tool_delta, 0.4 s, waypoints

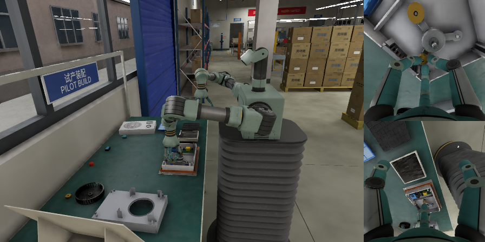R 116 501 1483, -1 100 0, 53 0 -85, 142, tips 0 -82 147, 71 41 146, -71 41 146. L -79 673 1138, 1 100 0, 97 -1 -23, 13, tips 0 16 147, 11 -9 146, -13 -5 146. Base. Camera 1545, -1 36 93, 100 3 0

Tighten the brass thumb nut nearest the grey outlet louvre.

R499499500t500500500i500500500m500500500 L502501506499501591507t500498499i508502503m498493503
